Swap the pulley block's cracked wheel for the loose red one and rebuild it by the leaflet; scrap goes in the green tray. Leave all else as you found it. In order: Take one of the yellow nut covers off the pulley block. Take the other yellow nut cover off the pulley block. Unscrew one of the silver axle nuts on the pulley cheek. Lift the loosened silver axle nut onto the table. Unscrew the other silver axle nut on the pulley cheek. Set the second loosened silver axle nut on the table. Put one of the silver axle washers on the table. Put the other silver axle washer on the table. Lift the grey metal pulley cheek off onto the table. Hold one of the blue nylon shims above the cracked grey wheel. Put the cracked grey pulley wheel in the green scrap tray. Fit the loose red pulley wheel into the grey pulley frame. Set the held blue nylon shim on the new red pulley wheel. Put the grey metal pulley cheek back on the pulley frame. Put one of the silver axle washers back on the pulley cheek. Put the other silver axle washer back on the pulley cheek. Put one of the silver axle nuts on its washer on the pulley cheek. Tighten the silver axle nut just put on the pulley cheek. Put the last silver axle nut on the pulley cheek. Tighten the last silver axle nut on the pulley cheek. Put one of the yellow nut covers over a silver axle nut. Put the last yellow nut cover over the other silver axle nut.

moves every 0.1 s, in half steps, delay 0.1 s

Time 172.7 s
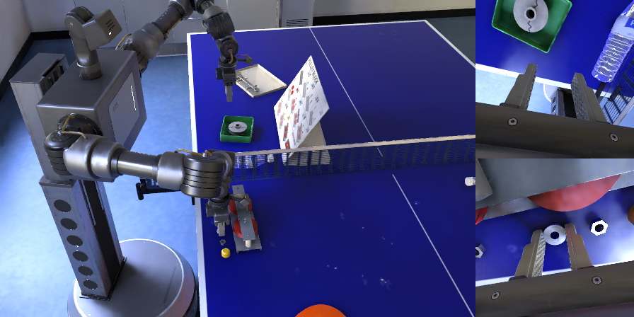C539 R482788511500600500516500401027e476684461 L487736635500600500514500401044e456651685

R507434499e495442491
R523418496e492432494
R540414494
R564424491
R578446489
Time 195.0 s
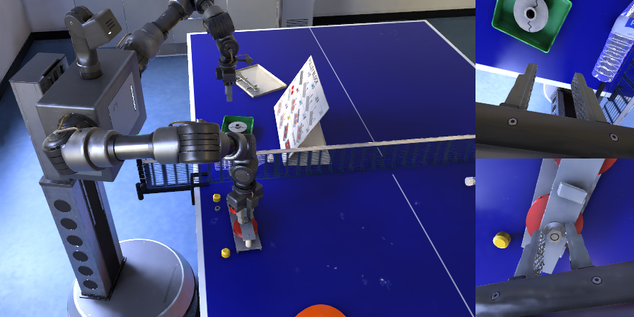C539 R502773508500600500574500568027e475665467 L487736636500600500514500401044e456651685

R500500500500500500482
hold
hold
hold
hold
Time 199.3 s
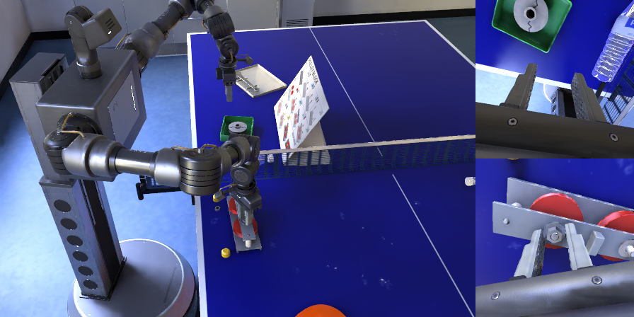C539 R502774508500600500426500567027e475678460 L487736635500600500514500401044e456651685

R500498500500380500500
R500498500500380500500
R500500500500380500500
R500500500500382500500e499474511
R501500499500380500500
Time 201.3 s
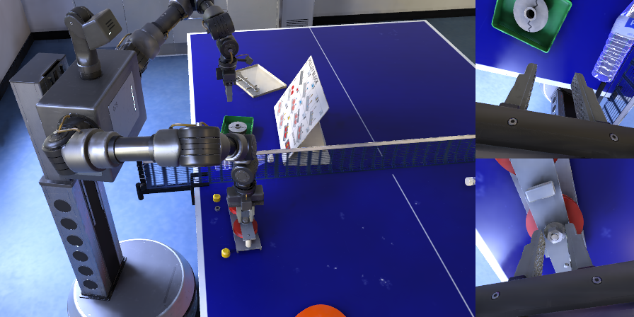C539 R502774508500600500595500530027e475667466 L487736635500600500514500401044e456651685

R499498499500430500500
R500498500500460500500
R500500500
hold
R500500500500500500482
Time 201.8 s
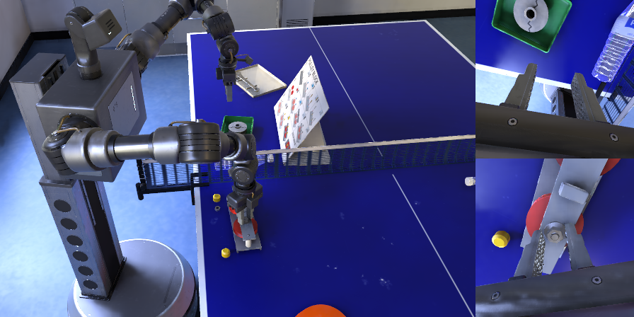C539 R502774508500600500574500568027e475665467 L487736635500600500514500401044e456651685

hold
hold
hold
hold
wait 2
R500500500500546500500
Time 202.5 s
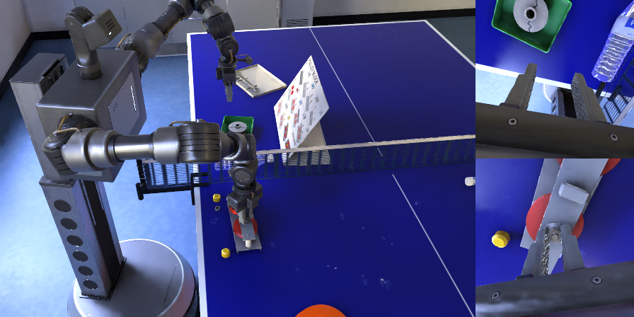C539 R502774508500600500574500568016e475665467 L487736635500600500514500401044e456651685

R500500500500594500500
R500500500500618500500
R500500500500618500500
R500500500500618500500
R500500500501618499500
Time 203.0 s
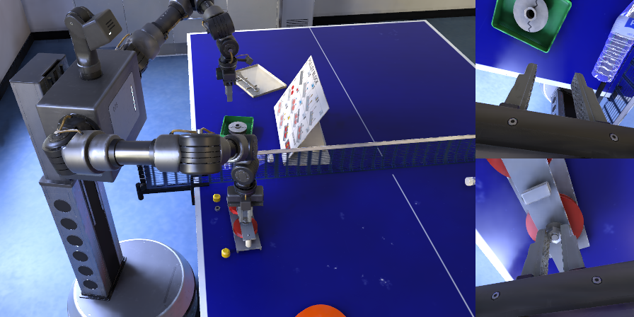C539 R502774508500600500598500482016e475672463 L487736635500600500514500401044e456651685

R500500500501620499500e499524484
R500500500500620500500
R499500501500620500500
R499500501500620500500
R499500501500618500500e499518490
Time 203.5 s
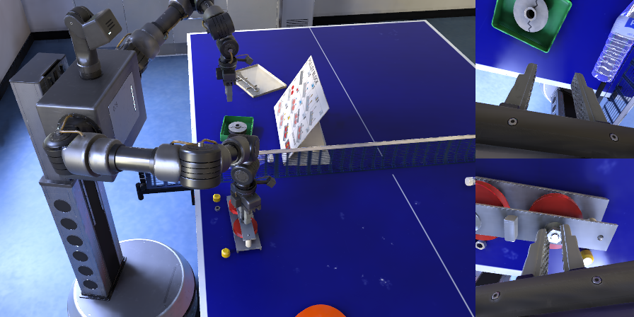C539 R502774508500600500533500405016e475678460 L487736635500600500514500401044e456651686

R499500501500618500500
R499500501500620500500e500504497
R499500501500620500500
R499500501500620500500e500498500
R499500501500620500500e500498500
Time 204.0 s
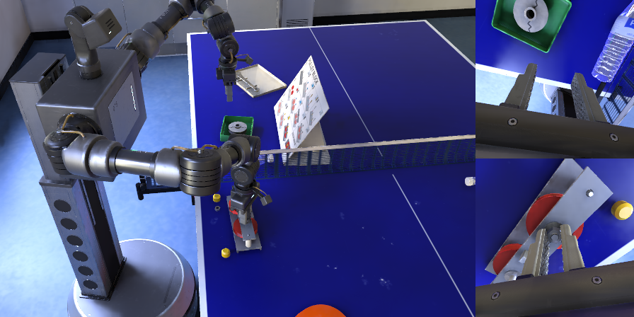C539 R502774508500600500435500424016e475680459 L487736635500600500514500401044e456651685

R499500501500620500500e500500500
R499500501500620500500e500498500
R499500501500618500500
R499500501500620500500e500496500
R499500501500620500500
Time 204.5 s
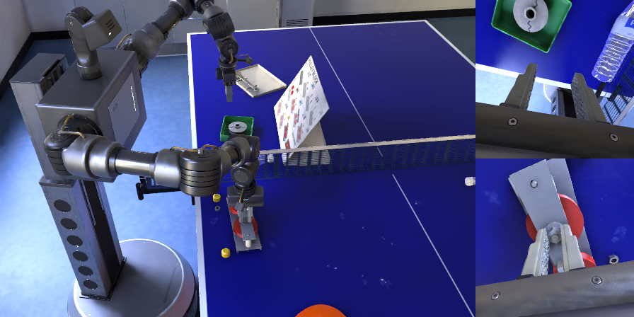C539 R502774507500600500402500519016e475680459 L487736635500600500514500401044e456651685

R499500501500618500500e500494500
R499500501500620500500e500498500
R499500501500616500500
R499500501500598500500
R500500500500572500511
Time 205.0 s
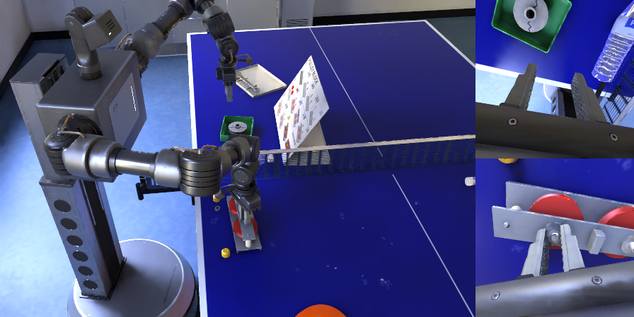C539 R502774508500600500461500592016e475682459 L487736635500600500514500401044e456651685

R500500500500540500500
hold
R500500500
hold
hold
R500500500500454500500e501482504
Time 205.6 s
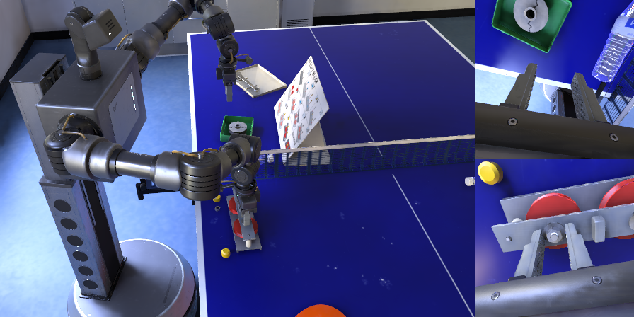C539 R502774508500600500478500598027e475683459 L487736635500600500514500401044e456651685

R500500500500406500500
R499498501500382500500
R499498501500380500500
R499500499500380500500e500474506
R501500499501380501500
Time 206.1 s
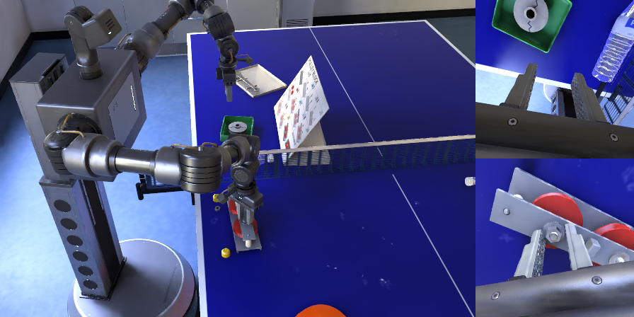C539 R502774508500600500413500550027e475677461 L487736635500600500514500401044e456651685

R500500500500380500500
R500498500501380499500e499474511
R499500499500378500500
R500500500500380500500
R500500500500380500500e499472517
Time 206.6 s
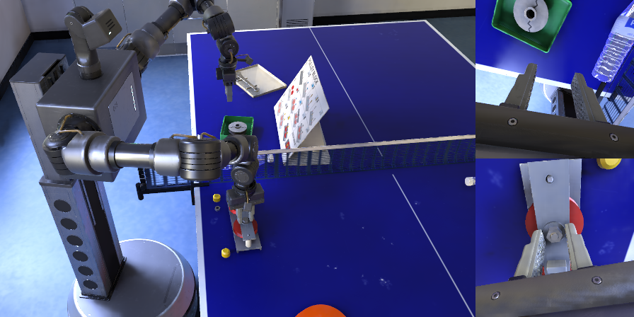C539 R502774508500600500414500449027e475671464 L487736635500600500514500401044e456651685

R500498500500382500500
R500498500500380500500e500490506
R499498499500380500500
R499500499500380500500e500502497
R500500500500382500500
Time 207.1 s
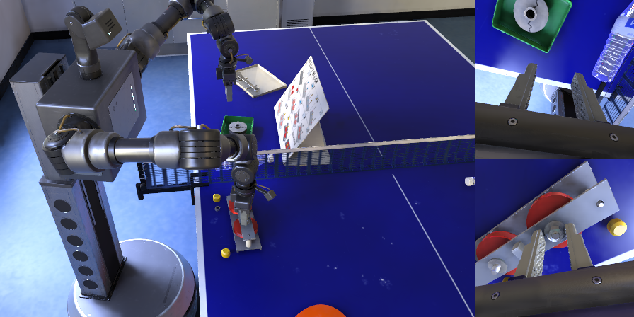C539 R502774508500600500501500400027e475668466 L487735635500600500514500401044e456651685

R500502500500382500500e500504497
R500500500500380500500
R499500499501380501500e499500496
R500498500500380500500e500500500
R500500500500382500500e500504497
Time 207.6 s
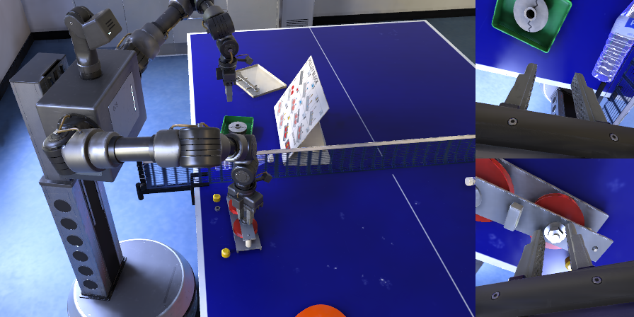C539 R502774508500600500581500442027e475667466 L487736635500600500514500401044e456651686

R500500500500380500500e500500500
R500500500500382500500e500504497
R500500500500384500500
R500500500500404500500
R500498500500428500500
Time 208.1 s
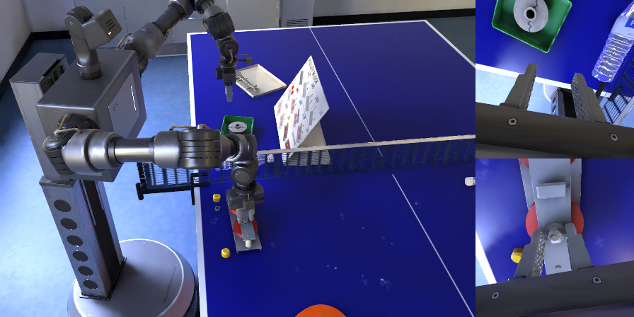C539 R502774508500600500592500540027e475668466 L487736635500600500514500401044e456651686

R499500501501462501500
R500500500500486500500
R501500499500498500500
R500500500500500500482
hold
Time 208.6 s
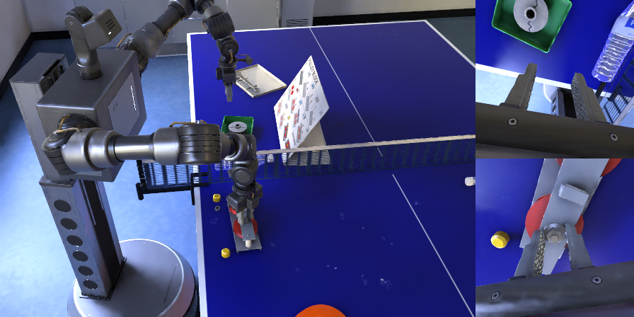C539 R502774508500600500573500568027e475666467 L487736635500600500514500401044e456651685

hold
hold
R500498500
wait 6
R500496500
hold
hold
hold
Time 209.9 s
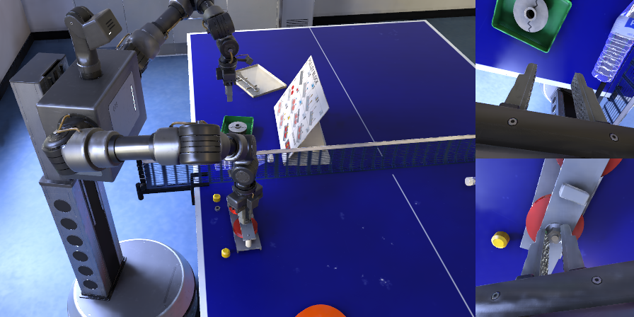C539 R502774508500600500573500568016e475666467 L487736635500600500514500401044e456651686

R500496500500546500500
R500496500500592500500
R500496500500614500500
R500496500500616500500
R500498500500616500500
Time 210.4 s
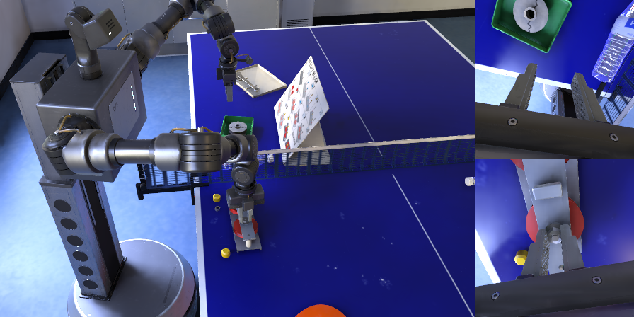C539 R502774508500600500599500514016e475669465 L487736635500600500514500401044e456651686

R500498500500616500500e500518492
R500498500500616500500
R497498500500616500500
R497498500500616500500
R497498500500618500500
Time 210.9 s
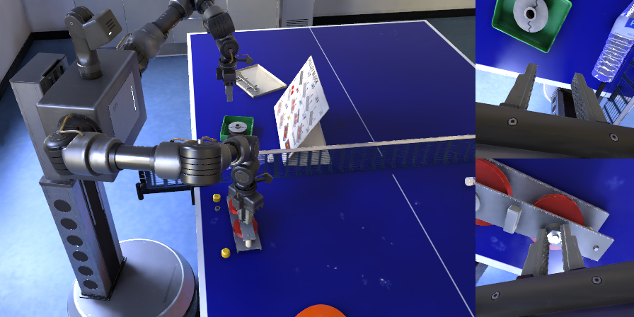C539 R503774508500600500555500417016e475677461 L487736635500600500514500401044e456651685

R497498500500616500500
R499498501500618500500
R499498501500616500500e500500500
R499498501500616500500
R497498503500616500500e500494500
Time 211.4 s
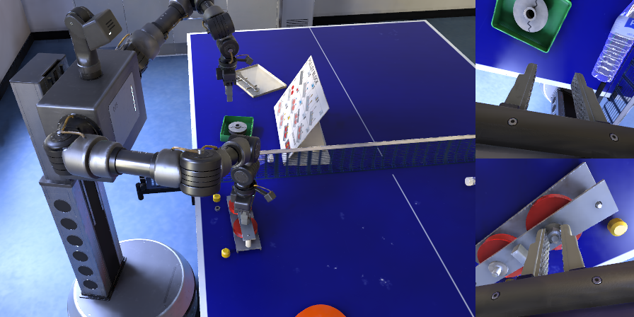C539 R502774507500600500458500409016e475680459 L487736635500600500514500401044e456651685

R497498503500616500500e500494500
R497498503500616500500
R498498504500618500500e501500504
R498498504500616500500
R498498504500618500500e501494504 L499500501
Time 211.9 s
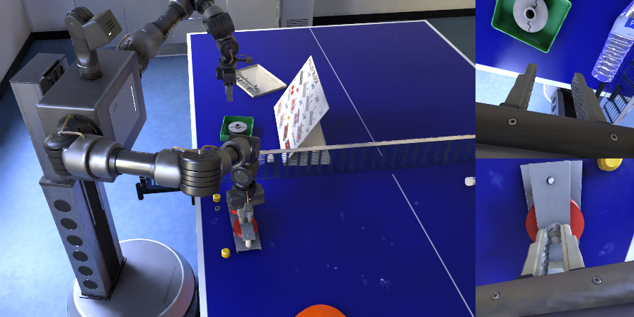C539 R502775507500600500402500479016e475681459 L487735635500600500514500401044e456651685

R500498506500616500500e501496501
R500498506501614499500e500496500
R501498504501608499500e500496503 L499500501
R501498504501596499500
R501498504501572499500
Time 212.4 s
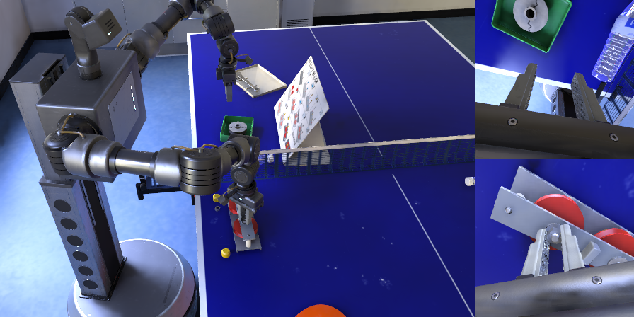C539 R502775507500600499433500574017e475680460 L487736635500600500514500401044e456651686

R500498503501544499500
R499498501501522501500 L500500500
R499498501
hold
hold
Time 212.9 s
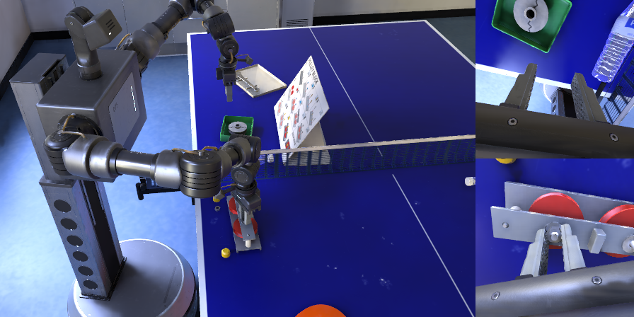C539 R502775508500600500448500586018e475682459 L487736635500600500514500401044e456651686

R499498501500502500511
hold
hold
hold
hold
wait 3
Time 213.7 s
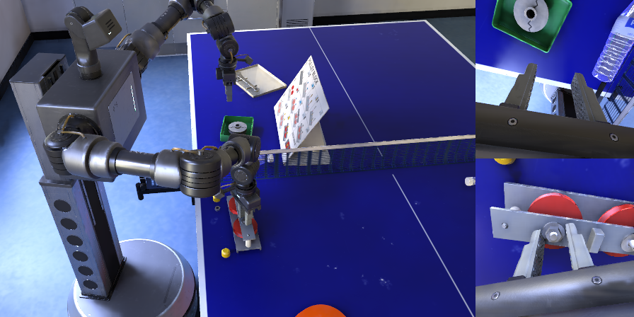C539 R502774508500600500449500586029e475682459 L487736636500600500514500401044e456651686

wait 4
R499496499
R499488499e499482499
R500474500e499468501
R499466501500494500500e497454503
R488468514500470500500e498454510
R477476526500440500500e499462514
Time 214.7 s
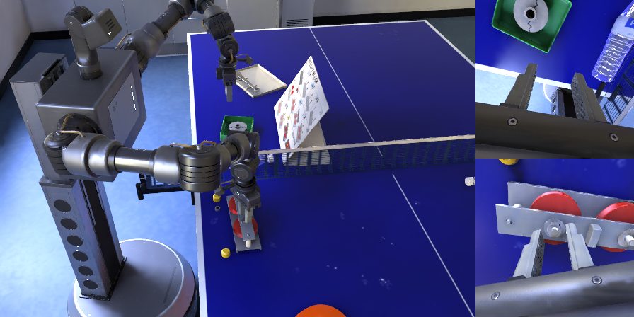C539 R502769508500600500446500584029e474674460 L487736635500600500514500401044e456651686

R470484538500414500500e503472527
R465492542500398500500e504478531
R461502546500392500500e505488530
R461506543500392500500e507496532
R461510543500390500500e507496537
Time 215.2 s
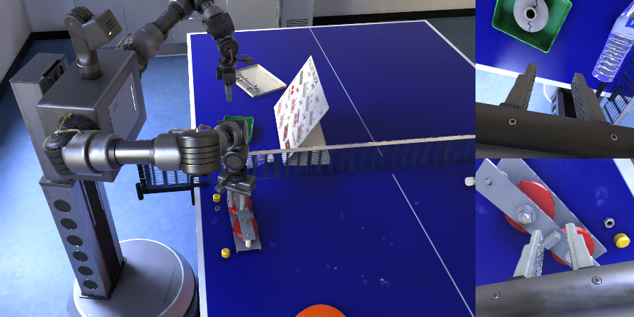C539 R494767518500600500402500519029e476669468 L487736636500600500514500401044e456651686

R462512545500390500500
R464516543500392500500
R462520545500392500500
R462526542500392500500e506500548
R467530538500392500500e504500553
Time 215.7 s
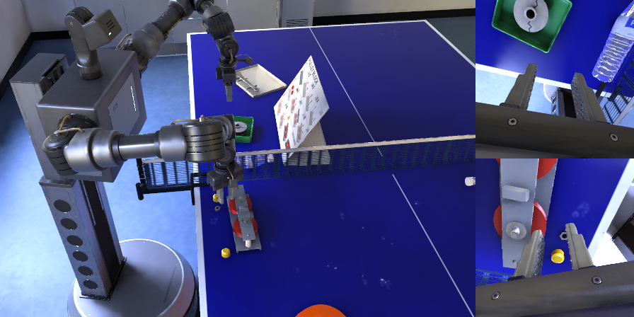C539 R484771529500600500428500430029e477669479 L487736636500600500514500401044e456651686

R471536534500392500500
R474542528500392500500
R482542519500402500500
R491536511500418500500
R497526503500452500500
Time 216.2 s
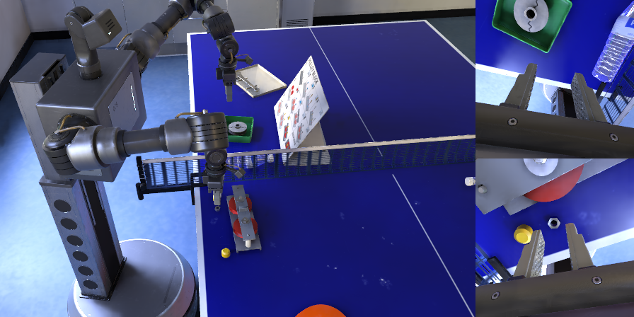C539 R478781536500600500510500401029e478673489 L487736636500600500514500401044e456651686

R499516501
R500508500
hold
hold
hold
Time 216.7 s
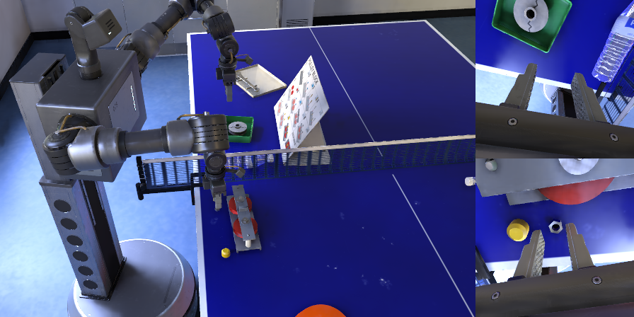C539 R478784537500600500524500403029e479674490 L487736636500600500514500401044e456651686

R499516499500492500500
R500532497500484500500
R499532499500486500500e503538497
R500522500e503534489
R499512499e502520493
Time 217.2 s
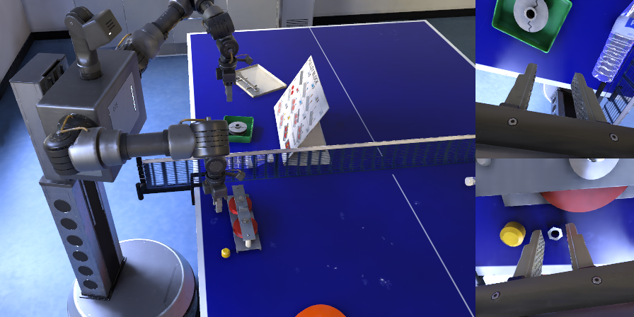C539 R478790537500600500532500405029e479681489 L487736636500600500514500401044e456651686

hold
hold
hold
R500500500500500500480
hold
hold
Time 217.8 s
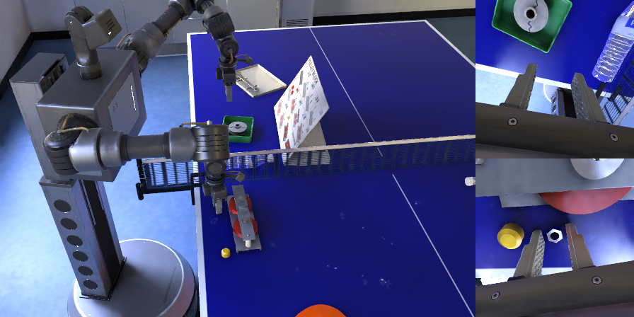C539 R478790536500600500532500405026e479681489 L487736636500600500514500401044e456651686

hold
hold
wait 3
R500490500
R500478500500496500500
R503466500500472500500
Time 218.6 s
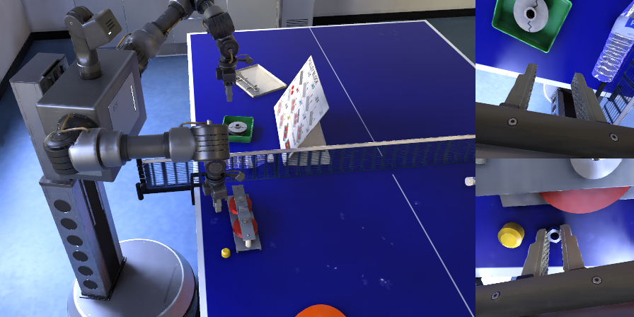C539 R478788537500600500533500405016e479680489 L487736636500600500514500401044e456651686

R504458499500444500500
R507448499501420501500
R513442496500406503500
R523442496499400501500e487432504
R531446496500398500500e484432506
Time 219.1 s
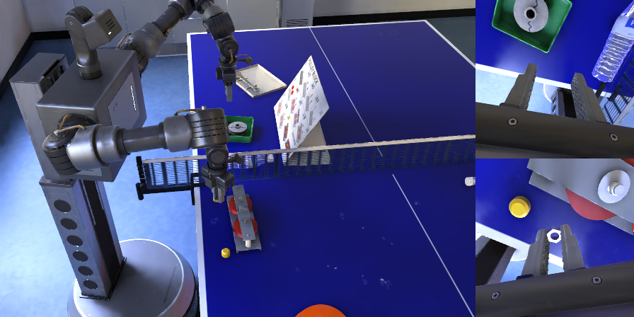C539 R481775536500600500585500447016e477666489 L487736635500600500514500401044e456651686

R540454494500396500500e484442506
R547462493500398500500e489460502
R556474490500398500500e496484493
R559486490500400500500e502504490
R551502491500408500500e505516493
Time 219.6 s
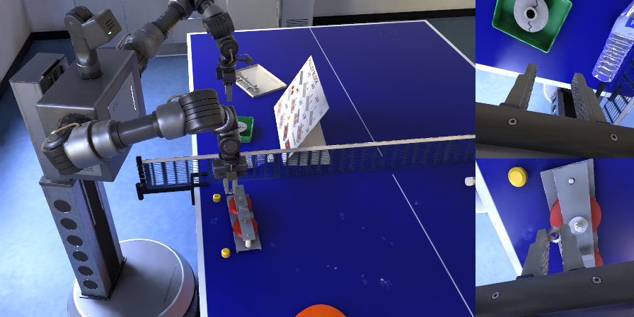C539 R493767534500600500594500533016e475658489 L487736636500600500514500401044e456651686

R540512494500424500500e506520497
R521516497500454500500e507524496
R507516499500482500500e507526496
R500512500
R500506500
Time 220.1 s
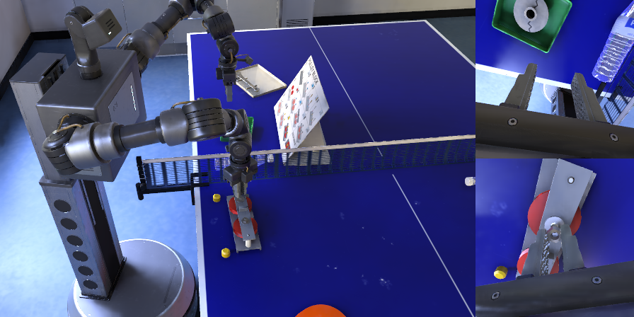C539 R498770533500600500577500564016e477663488 L487736636500600500514500401044e456651686

hold
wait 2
R497502500
hold
R497506500
R500508500
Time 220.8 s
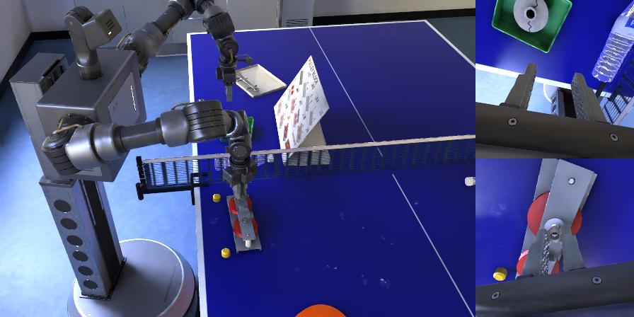C539 R498771533500600500577500564016e477664488 L487736635500600500514500401044e456651686

R500512500
R500512500
hold
hold
R500504500500542500500
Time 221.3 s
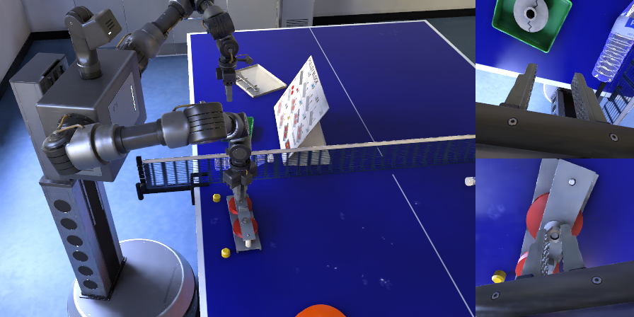C539 R498773533500600500577500564016e477665488 L487736635500600500514500401044e456651686

R500504500500588500500
R500504500500612500500
R500504500500616500500
R500504500500614500500
R500504500500616500500
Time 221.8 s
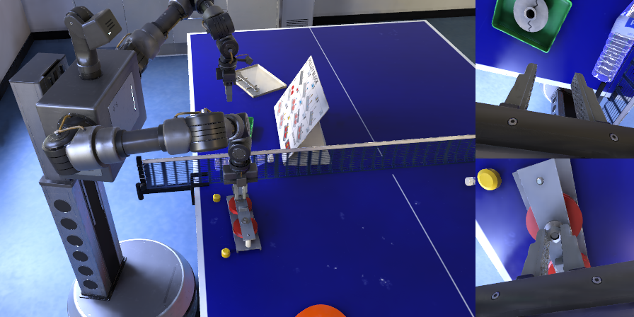C539 R498773533500600500600500492016e478672484 L487736635500600500514500401044e456651686

R500504500500616500500
R500504500500614500500e502522490
R500504500500614500500
R500504500500616500500
R500504500500616500500e502518493
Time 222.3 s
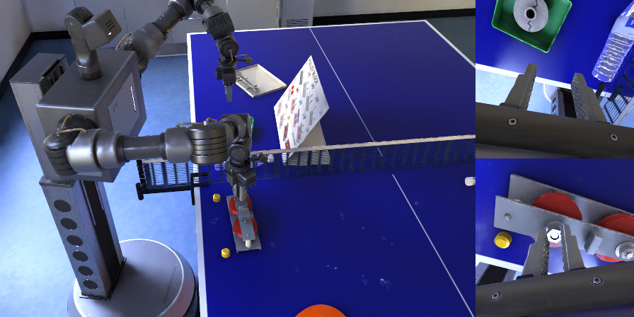C539 R498773533500600500547500412016e479678481 L487736636500600500514500401044e456651686

R500504500500616500500e502508496
R500504500500616500500e500506500
R500504500500614500500e500504500
R500504500500616500500e500504500
R500504500500616500500e500496503
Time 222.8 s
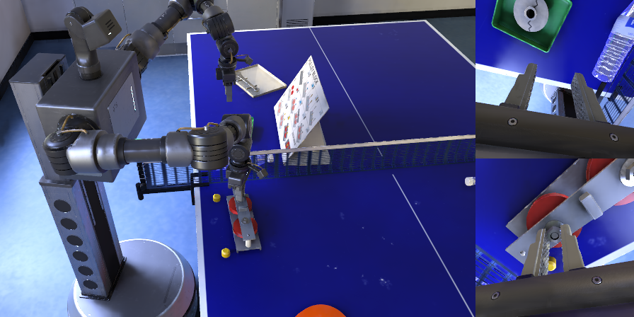C539 R498773533500600500451500413016e479679481 L487736636500600500514500401044e456651686

R500504500500616500500
R500504500500616500500e500500503
R500504500500616500500
R500504500500616500500e500498503
R500504500500616500500
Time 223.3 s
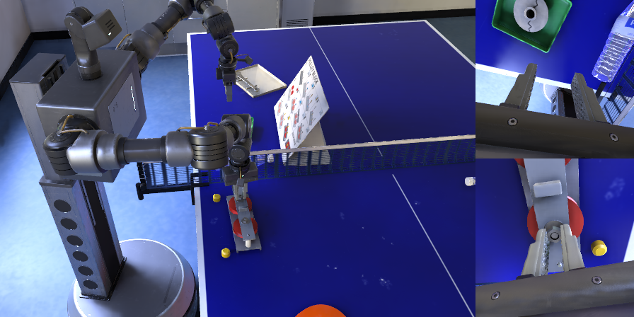C539 R498773533500600500401500484016e479679481 L487735635500600500514500401044e456651686

R500504500500614500500e500498503
R500504500500616500500e500500500
R500504500500612500500
R500504500500594500500e502502496
R500504500501570501511
